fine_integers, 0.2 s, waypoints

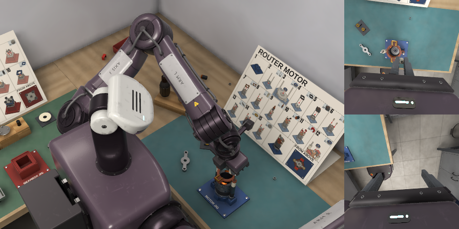R 368 -492 338, 0 0 -100, 0 -100 0, 110. L 391 -58 206, 26 1 -97, 5 -100 0, 12. Base. Camera -169 -537 1269, 38 53 -75, 81 -59 0
36783,-49171,33801,-31395,9,24,11000,39104,-5846,20617,-31074,-708,-4068,1167,0,0,0

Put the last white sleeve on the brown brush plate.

36773,-49209,33784,-31404,9,8,11000,40657,-6225,20219,-31068,-705,-4073,0,-36,-12,7
